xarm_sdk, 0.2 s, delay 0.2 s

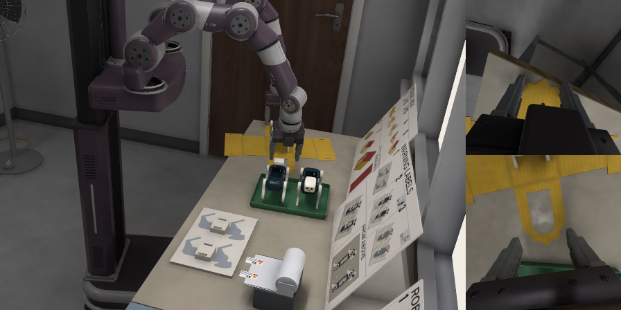R 500 -160 863, -1 25 -97, 100 3 -1, 72. L 491 210 812, 0 0 -100, 100 3 0, 59. Base. Camera 346 -1619 1636, -1 88 -47, 100 4 5
right.set_servo_cartesian([499.8, -160.1, 862.6, -179.7, -14.7, 91.4])
right.set_gripper_position(647)
left.set_servo_cartesian([490.6, 210.3, 812.0, -179.9, 0.0, 91.9])
left.set_gripper_position(536)
base.move(0.0, 0.0, 0.0)

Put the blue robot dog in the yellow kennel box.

right.set_servo_cartesian([499.9, -162.2, 854.6, -180.0, -12.2, 91.5])
left.set_servo_cartesian([490.8, 210.1, 811.5, -179.8, -0.1, 91.9])
left.set_gripper_position(452)
